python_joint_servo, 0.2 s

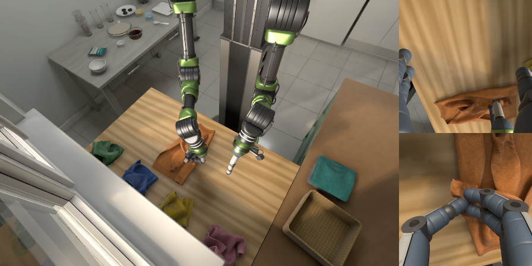R joints -35 20 84 21 -82 124, 521 96 914, 10 -18 -98, -1 -98 18, 0, tips 0 -5 141, 12 6 144, -12 6 144. L joints 16 -1 132 16 -94 154, 460 306 1041, 3 8 -100, 96 -27 0, 126, tips 0 76 145, 12 -74 147, -12 -74 146. Torso joints 698. Base. Camera 820 407 1833, -40 -35 -85, -57 82 -7
right.servo_j([-0.606, 0.350, 1.464, 0.366, -1.436, 2.165])
right.gripper.move(0.000)
right.move_thumb(0.000, -0.005, 0.141)
right.move_index(0.012, 0.006, 0.144)
right.move_middle(-0.012, 0.006, 0.144)
left.servo_j([0.274, -0.009, 2.309, 0.283, -1.638, 2.681])
left.gripper.move(0.126)
left.move_thumb(0.000, 0.076, 0.145)
left.move_index(0.012, -0.074, 0.147)
left.move_middle(-0.012, -0.074, 0.146)
torso.move(0.698)
base.move(0.000, 0.000, 0.000)

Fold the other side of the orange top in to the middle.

right.servo_j([-0.637, 0.415, 1.276, 0.379, -1.352, 2.180])
right.move_thumb(0.000, 0.006, 0.135)
right.move_index(0.012, -0.004, 0.139)
right.move_middle(-0.012, -0.005, 0.139)
left.move_thumb(0.000, 0.075, 0.145)
left.move_middle(-0.012, -0.074, 0.147)
